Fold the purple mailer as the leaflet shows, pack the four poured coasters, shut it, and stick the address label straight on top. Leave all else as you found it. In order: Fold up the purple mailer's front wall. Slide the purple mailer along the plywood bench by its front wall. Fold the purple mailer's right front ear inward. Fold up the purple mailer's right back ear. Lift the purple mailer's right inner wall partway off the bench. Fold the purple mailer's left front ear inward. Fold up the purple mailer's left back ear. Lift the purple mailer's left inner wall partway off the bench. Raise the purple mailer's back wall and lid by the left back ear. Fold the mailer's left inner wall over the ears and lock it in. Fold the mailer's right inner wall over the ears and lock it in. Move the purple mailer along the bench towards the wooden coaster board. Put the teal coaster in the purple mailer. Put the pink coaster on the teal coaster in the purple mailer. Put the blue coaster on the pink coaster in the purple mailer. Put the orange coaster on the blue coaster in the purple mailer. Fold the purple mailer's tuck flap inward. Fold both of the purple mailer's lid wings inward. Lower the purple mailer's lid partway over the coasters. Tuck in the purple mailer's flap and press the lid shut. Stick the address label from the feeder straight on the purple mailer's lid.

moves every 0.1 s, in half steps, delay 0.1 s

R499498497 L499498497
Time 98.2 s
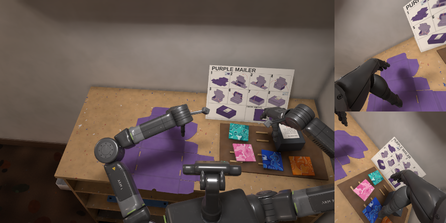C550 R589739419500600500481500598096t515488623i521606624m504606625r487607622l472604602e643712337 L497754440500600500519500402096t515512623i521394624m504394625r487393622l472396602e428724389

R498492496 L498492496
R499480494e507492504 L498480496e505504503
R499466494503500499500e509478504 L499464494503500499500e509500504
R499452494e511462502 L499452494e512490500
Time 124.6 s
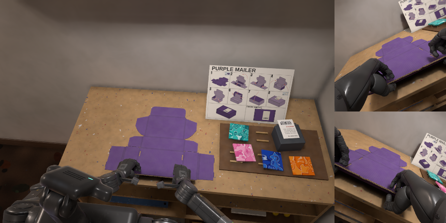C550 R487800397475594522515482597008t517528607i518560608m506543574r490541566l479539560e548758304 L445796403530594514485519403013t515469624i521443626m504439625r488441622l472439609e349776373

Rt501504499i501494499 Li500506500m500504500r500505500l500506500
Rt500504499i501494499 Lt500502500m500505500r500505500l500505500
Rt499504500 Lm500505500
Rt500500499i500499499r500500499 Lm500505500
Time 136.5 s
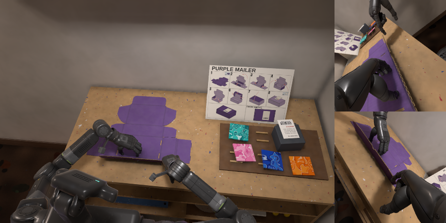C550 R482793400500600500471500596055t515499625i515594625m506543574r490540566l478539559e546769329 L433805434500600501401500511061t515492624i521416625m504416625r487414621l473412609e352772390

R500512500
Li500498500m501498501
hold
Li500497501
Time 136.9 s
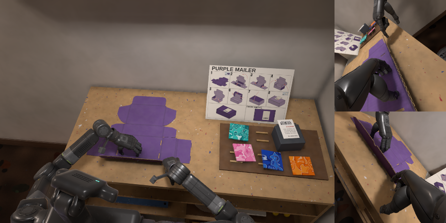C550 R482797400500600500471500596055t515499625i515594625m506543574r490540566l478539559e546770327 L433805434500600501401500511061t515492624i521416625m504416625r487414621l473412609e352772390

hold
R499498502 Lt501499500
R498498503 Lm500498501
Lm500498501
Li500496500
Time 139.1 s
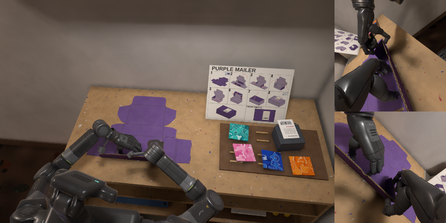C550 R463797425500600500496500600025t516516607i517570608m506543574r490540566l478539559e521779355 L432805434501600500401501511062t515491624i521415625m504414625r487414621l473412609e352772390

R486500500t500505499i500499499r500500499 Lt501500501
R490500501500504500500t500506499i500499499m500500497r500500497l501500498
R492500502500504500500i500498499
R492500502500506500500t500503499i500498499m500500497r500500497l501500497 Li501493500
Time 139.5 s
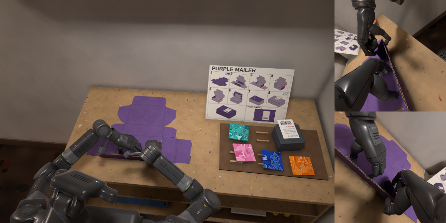C550 R460797425500600500499500600021t516520607i517568607m506544572r490540564l479539558e518780357 L432805434500600501401500511062t515491624i521415625m504415625r487414621l473412609e352772390

R493500500t501503499i500498499m500500497r500500497
Rt501503499i500498499m500500497r500500497l501500498 Lt502500500
Rt501503499i500498499m500500497r500500497l500500498
Rm500500497l500500498 L501500503500500500500
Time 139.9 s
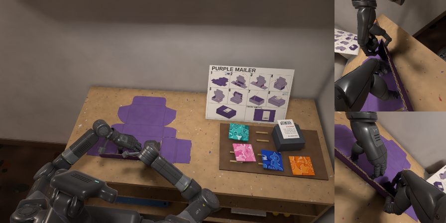C550 R459797425500600500501500600017t516523606i518566606m506544568r490540561l479539555e517781357 L432805434500600501401500511062t515491625i521415625m504415625r487414621l473412609e352772391

Rt501505499i501494499m500500497r500501497l500501498
Rm500500497l500501498 Li500500499
Rt500505499i500495499m500500497 Lt499500500i499505500
Rt500506499i500496500m500501498r500501499l500501499 Li499505500m500499500
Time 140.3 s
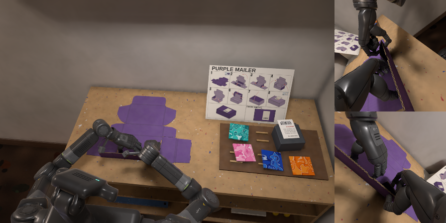C550 R459797426500600500501500600011t517526605i518562605m506544565r490540558l479540552e517781357 L433804435501600501401501511065t517491625i522410625m504413626r487414621l473412609e352772390

Ri500496500l500501499 L499502497
Rt501505499i501496500r500501499 Lt499500500i500502500
Rt501505499i501495499r499501499l500501499 L499506497m500501500
R498498496500504500500r499501499 L497516493500500504500
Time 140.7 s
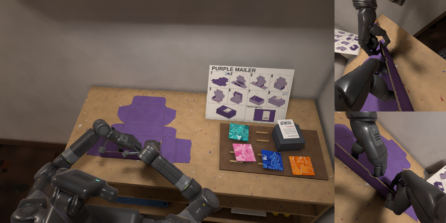C550 R459797425500600500501500600004t517532605i519558606m506545563r490541557l478541551e517781357 L433805435501600501401501511063t515492625i521414625m504413626r487414621l473412609e352772390

R496498495500506500500t501502500i500498500r500502499 L497522491497500508500
Ri500499501m500500501r500501501l501500501 L497524491
R496500502t500501500i500498500l501499501 Lm501501501
R498500506m500500501
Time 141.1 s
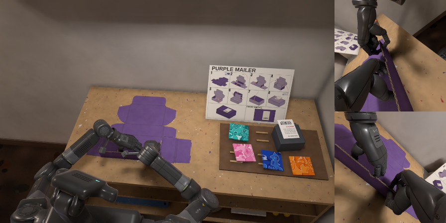C550 R459797425500600500504500600002t517534605i519556607m506545563r490543557l478542551e516781357 L433805434500600501401500510063t514492624i520415625m503414625r487414621l473412609e353772391

Rt500502500i500497499 Lt501499500m502501501
Rr500500499 Li501499501
R499500502t501503499i501496498m500500499l500501499
Ri501495497 Lt502499500
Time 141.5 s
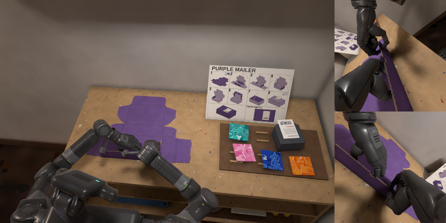C550 R459797426500600500504500600001t517534606i519555607m506545564r490543557l479541552e516781358 L433805434500600501401500510062t514492624i520416625m503414625r487414621l473412609e352772390

Rt500504498 Lm502501501
Rt500503499 Li502498500
R500494500t500501499i500498499
R500486500t500499500i500501500
R500468500 Lt502498500
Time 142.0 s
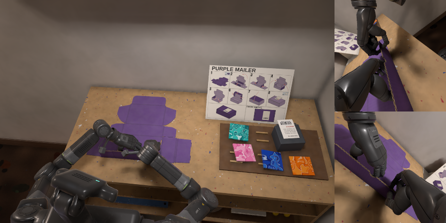C550 R459797426500600500504500600001t517534606i519556607m506545563r490543556l478542551e516781358 L433805434500600501401500510062t515492624i521415625m505414625r487414621l473412609e352772390

R499450502t500498500i500502500 Lm500501501
R509448513502496501500t500497500i500502500
R521458530503488502500t500496500i499504500
R539478554506478502500t499491500i498511500m500499505r500499502l501498503 Li501498501
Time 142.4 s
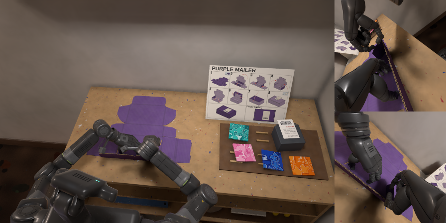C550 R460788427500600501502499600005t517531606i519558607m506545563r490543556l478542551e516778361 L433805434501600501401500510062t515492624i521415625m504414625r487414621l473412609e352772390

R552492574508468503500t499488501i498515500m500498507r500498506l500499503 Lm500502502
R562502585509462504500t499489502i498514500m500499507r500500505l500498505
R564502589511462505500t499494500i499509500m500500506r500499503
R564504589512462503500r500500502 L494524494
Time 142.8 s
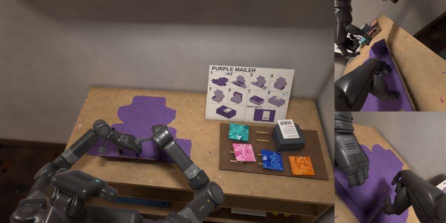C550 R470787442497600505480494598025t516518608i516574607m506543571r490541562l478540556e522773361 L433805434501600501401501510061t516491624i521415626m504414626r487414621l473412609e352772390

R566502590512462503500t500499499r500500502l500500502 Li501497500
R565504587511462505500m500501501r500500502 Lt500500501
R565504587513462506500r500500502l501500502
R558514580512464503500m500500501 Lt499500500i502497499
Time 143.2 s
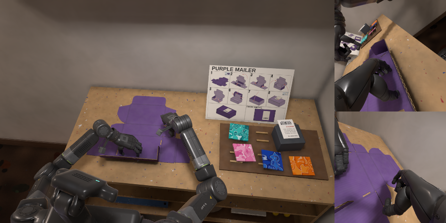C550 R483787460492599511455487588028t516517607i516577607m506544574r490541564l478539558e524767364 L433805434501600501401501510061t516491625i521415626m504415626r487414621l473412609e352772390

R549528568511470502500r500499501 Lt499500500i501497499m500501501
R531558544506480502500r500499501l500500501 Lt499499500i500498500m500501500
R514588519 Lt499494500i499504500m500501500
R502580504 Lt500493500i499505500
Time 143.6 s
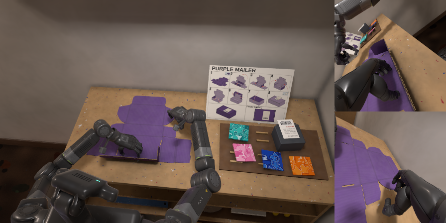C550 R492798472488598514440481578028t516517607i516577607m506543575r490540566l479539559e518763371 L433805434500600501401500511063t516492625i522412625m503415625r487414621l473412609e353772391

R498540499
R498506499503500499500 Lt500494500
Lt500495500
Li499504501
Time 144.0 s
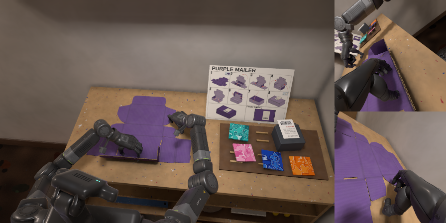C550 R492804472488598515440481578028t516517607i516577607m506543575r490540566l479539560e516765371 L433805434500600500401500511063t515491625i522412625m503415625r487414621l473412609e353772391

Lt500496500
hold
R498510503 Lt500496500
R497524505 Lt500495500i500505500
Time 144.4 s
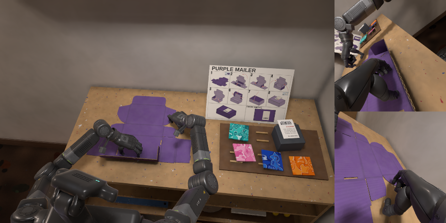C550 R492804472488598515440481578028t516517607i516577607m506543575r490540566l479539560e517765371 L433805434500600500401500511062t515491625i521412626m503415625r487414621l473412609e353772391

R494528506 Lt500494500
R493522503498500499500
R492510502 Lt500495500
R490502501 Lt500496500
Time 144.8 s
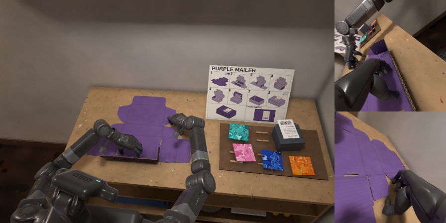C550 R491809473489598515440481578028t516517607i516577607m506543575r490540566l479539560e514766372 L433805434500600500401500511062t515491625i521412625m503415625r487414621l473412609e353772391

R488502500 Li500504500
R487502501
R487502501 Lt500497500
R484502502 Lm501500501
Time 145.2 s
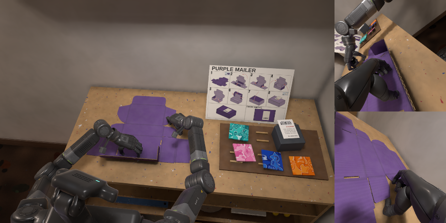C550 R489809473489598515440482578029t515516607i516577607m506543575r490540566l479539560e513766372 L433805434500600500401500511062t515491624i521412625m503416625r487414621l473412609e353772391

R487500501 Lt500498500
R487496501t503501500 Li500503501
R490492501502500504500
R493488500506500506500 Lt499498500i499502500
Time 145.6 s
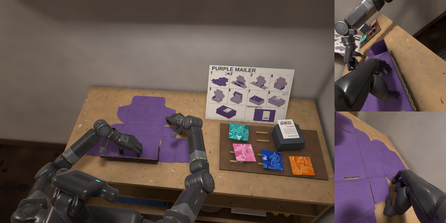C550 R489808473489598515440482578029t513516607i516577607m506543575r490540566l479539560e513766372 L433805434500600500401500511062t516492624i522413625m504416625r487414621l473412609e353772391

R493484500509500508500t505501499
R491478499514500511500 Lt499499500
R488474500516500513500t505501499
R488474497516500513500t505501499
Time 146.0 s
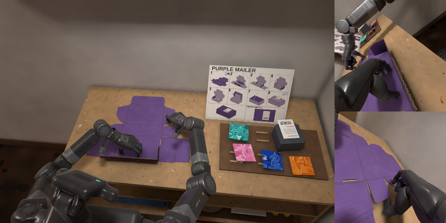C550 R488805473483596522441472576028t514517607i516577607m506543575r490540566l479539560e514768370 L433805434500600500401500511062t516492624i522413625m504417624r487414621l473412609e353772391

R487474499512500510500
R484476499t505501499
R480472501
R475472503
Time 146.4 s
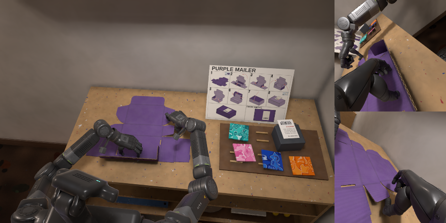C550 R487800474478593528442464574027t516518606i516577607m506543575r490540566l479539560e516770367 L433805434500600500401500511062t516493624i521414625m504417624r487414621l473412609e352772391

R469472504
R465472503t504499500
R456474505497500498500e494486513
R452480505492502495500t503498500
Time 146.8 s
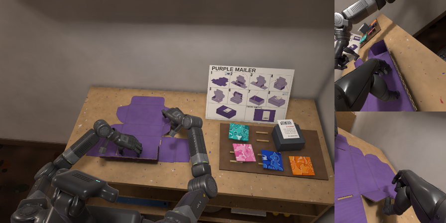C550 R482794474478593528442464574027t517518606i516577607m506543575r490540566l479539560e516769369 L433805434500600500401500511062t516492624i521413625m504417624r487414621l473412609e352772390

R446488506488500490500
R442498508486500489500
R440510509486500489500t502497500
R441524507486500489500t500497501
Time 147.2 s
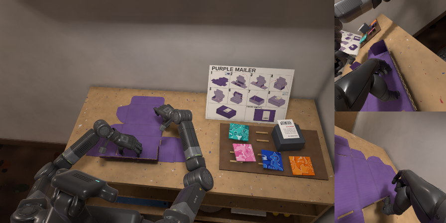C550 R472791476484597520440474576027t519518606i516577607m506543575r490540566l479539560e512764374 L433805434500600500401500511062t516492624i521413625m504417624r487414621l473412609e353772390

R446536506491500492500
R452546505t498495501
R458540506500502500500t498498500
R465540503
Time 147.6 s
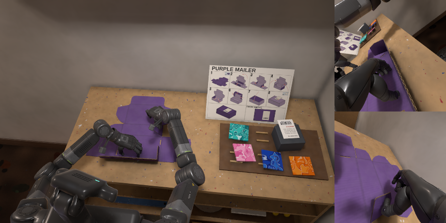C550 R462798477488598515439481577030t518515607i516577607m506543575r490540566l479539560e504763378 L433805434500600500401500511062t516492624i521413625m504416624r487414621l473412609e353772391

R475540503500500500500t499500499
R482538502t499501499
R488508500
R492466497
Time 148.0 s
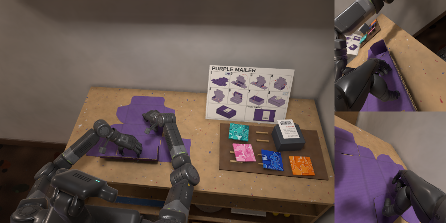C550 R457805477488598514440481577029t516516607i516577607m506543575r490540566l479539560e498765379 L433805434500600500401500511062t516492624i521413625m504416624r487414621l473412609e353772391

R503436492500498500500
R513426484500496500500
R536432471500490500500
R558442459500486500500t500501500
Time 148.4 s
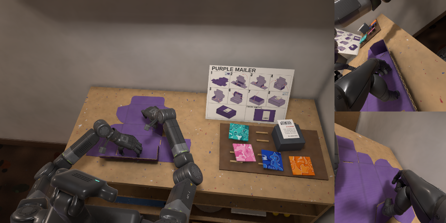C550 R458794475488598515438481576028t516517607i516577607m506543575r490540566l479539560e502763379 L433805434500600500401500511062t516492624i521413625m504416624r487414621l473412609e353772391

R579462448500484500500t500501500
R587484439499484502500t499500500e579510456
R590500434499484502500t500499500e579512448
R591504433497484501500
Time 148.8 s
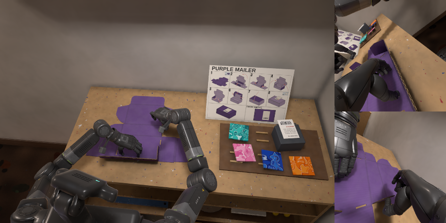C550 R473787464487598514430481569028t516517607i516577607m506543575r490540566l479539560e515764372 L433805434500600500401500511062t516492624i521413625m504416624r487414621l473412609e353772391

R590504434498486499500
R592504435500486500500
R584522440499484502500
R578548446497484501500
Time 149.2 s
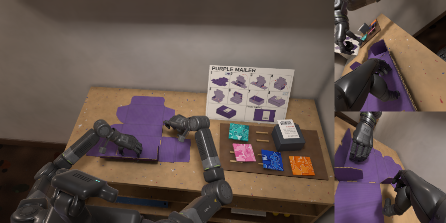C550 R491788451486598513424481562029t516517607i516577607m506543575r490540566l479539560e529766361 L433805434500600500401500511062t516492624i521413625m504417624r487414621l473412609e353772391

R569570452497486501500
R564574456498488499500
R547554468500492500500
R521526485
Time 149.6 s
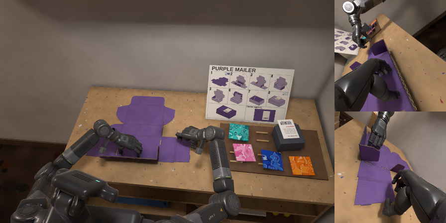C550 R505802441484598510418481555029t516517607i516577607m506543575r490540566l479539560e535769351 L433805434500600500401500511062t516492624i521413625m504417624r487414621l473412609e352772391

R502504497500498500500
hold
R496500502
hold
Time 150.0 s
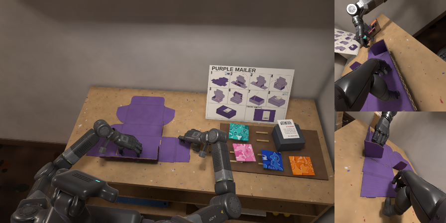C550 R507803440484598511418481554029t516517607i516577607m506543575r490540566l479539560e536770349 L433805434500600500401500511062t516492624i521413625m504417624r487414621l473412609e353772391

hold
R497514505500498500500
R493530507
R491530506500498500500
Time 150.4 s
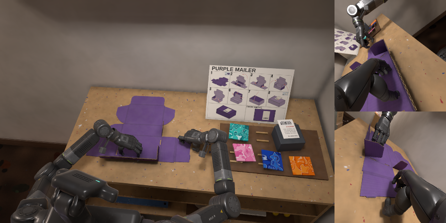C550 R506805441484598510417481553029t516517607i516577607m506543575r490540566l479539560e535770350 L433805434500600500401500511062t516492624i521413625m504417624r487414621l473412609e353772391

R492520505
R492508502
R490502501
R487502501
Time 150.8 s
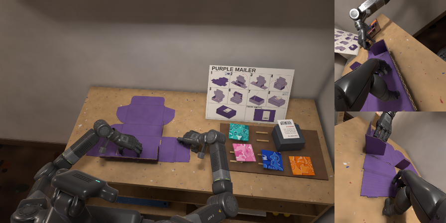C550 R505809441484598511417481553028t516517607i516577607m506543575r490540566l479539560e533772350 L433805434500600500401500511062t516492624i521413625m504417624r487414621l473412609e353772391

R484502502t501500500
R486502500
R486502500t501501500
R487500501
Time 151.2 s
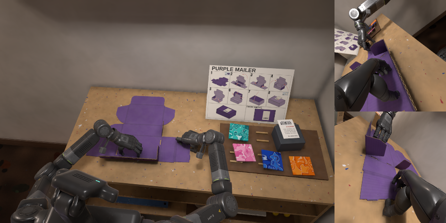C550 R504808442484598511417481553029t515516607i516577607m506543575r490540566l479539560e533772351 L433805434500600500401500511062t516493624i521414625m504417624r487414621l473412609e353772391

R487496501
R489492502t502502499
R489490502
R489484502t503503498
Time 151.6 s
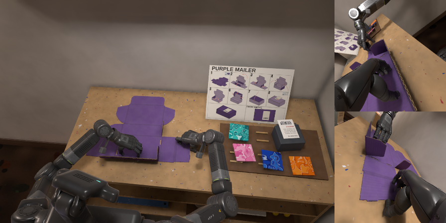C550 R503808442484598510417481553030t515515608i516577607m506543575r490540566l479539560e533772351 L433805434500600500401500511062t516493624i521414625m504417624r487414621l473412609e352772390

R488480500t503504498
R486478500
R484478502t504504498
R482476502
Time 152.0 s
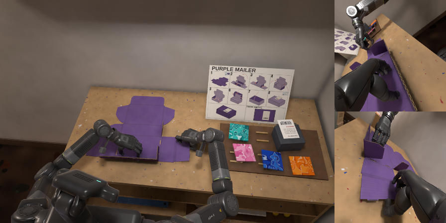C550 R503804442484598510417481552029t515516607i516577607m506543575r490540566l479539560e534771351 L433805434500600500401500511062t516493624i521414625m504418624r487414621l473412609e352772390

R480474501t504503498
R476474501
R473474501
R473478501
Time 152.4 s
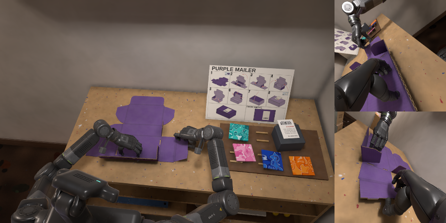C550 R501799442484598511417481552027t516518606i516577607m506543575r490540566l479539560e534770352 L433805434500600500401500511062t516493624i521414625m504418624r487414621l473412609e352772390

R473482501
R477490502
R486496500t503500499
R509504497t502499500
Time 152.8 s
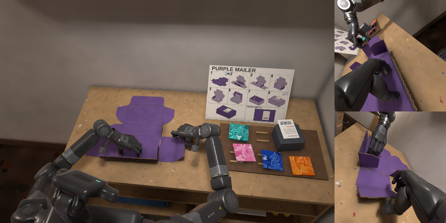C550 R498795443484598510417481552026t517519606i516577607m506543575r490540566l479539560e534769353 L433805434500600500401500511062t516493624i521414625m504417624r487414621l473412609e352772390

R532510495
R544526495t499498500
R537540495t498498500
R521534497t498498500
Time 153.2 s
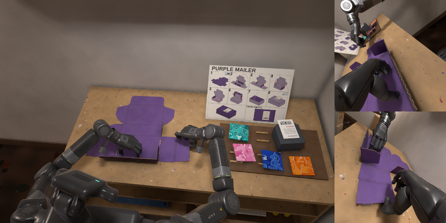C550 R504799442484598510417481552027t518518606i516577607m506543575r490540566l479539560e535769352 L433805434500600500401500511062t516493624i521414625m504417624r487414621l473412609e352772390

Rt499499500
Rt499499500
hold
hold
R496512502
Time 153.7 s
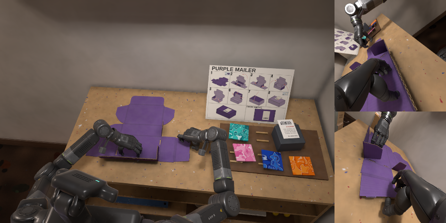C550 R506802441484598510417481553028t516517606i516577607m506543575r490540566l479539560e535770351 L433805434500600500401500511062t516493624i521414625m504417624r487414621l473412609e352772390

R493526503
R492536502498498499500
R492532502500498500500
R484518502502500504500
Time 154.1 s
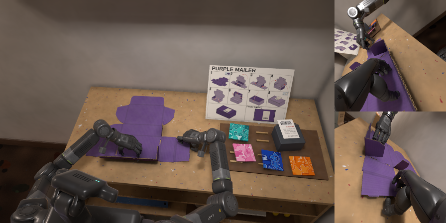C550 R505807442484598510417481552028t516517606i516577607m506543575r490540566l479539560e534771351 L433805434500600500401500511062t516493624i521414625m504417624r487414621l473412609e352772390

R475502503505500508500
R469484504509500515500e499510490
R470470502515500524500
R476458501518500531500
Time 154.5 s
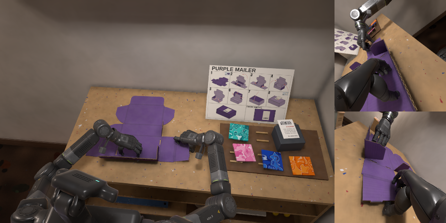C550 R500807442477596514418472551028t516517607i516577607m506543575r490540566l479539560e532773350 L433805434500600500401500511062t516493624i521414625m504417624r487414621l473412609e352772391

R474448500522500533500
R466446502520500532500
R456446502517500530500
R449438505511500519500
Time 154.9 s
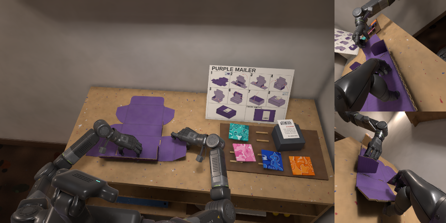C550 R493796443456586527427449545028t516517607i516577607m506543575r490540566l479539560e531778346 L433805434500600500401500511062t516493624i521414625m504417624r487414621l473412609e352772391

R446428506
R440426509
R442432508
R481448504497500498500t501501500
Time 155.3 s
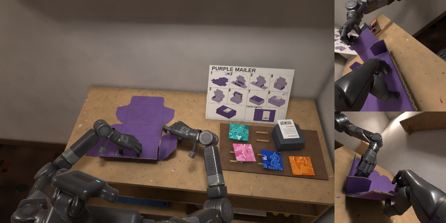C550 R482783444452582530430443543029t515516607i516577607m506543575r490540566l479539560e530778348 L433805434500600500401500511062t516493624i521414625m504417624r487414621l473412609e352772391

R526460500494502494500
R553476496491502487500
R554482494490500482500t501501499
R553486496486498477500
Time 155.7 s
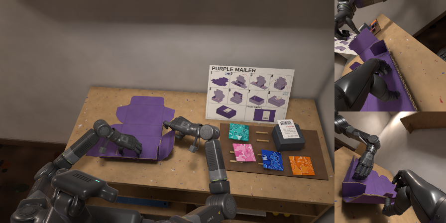C550 R487776444457586527427449546028t516517607i516577607m506543575r490540566l479539560e532773350 L433805434500600500401500511062t516493624i521414625m504417624r487414621l473412609e352772391

R547490497485500476500
R530494498489500484500t499499500
hold
R500500500498500499500
